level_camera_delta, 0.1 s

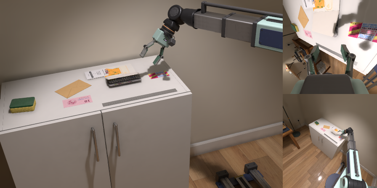R 3 660 1364, -59 77 -24, 74 63 23, 66. Base. Camera 770, -3 53 85, 100 5 0

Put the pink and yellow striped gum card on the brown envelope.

R503522520502502500500 B500500500
